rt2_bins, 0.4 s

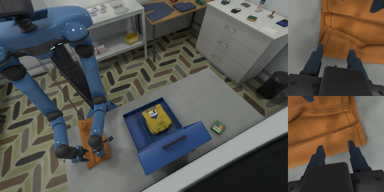R 579 -59 839, 2 17 -99, 99 -11 0, 52. L 599 54 849, 0 -17 -98, -100 -4 1, 54. Base. Camera 915 330 1823, -53 15 -83, 38 92 -8

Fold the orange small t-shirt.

0 148 134 119 128 133 157 114 130 132 122 127 128 128 110 128 128 128
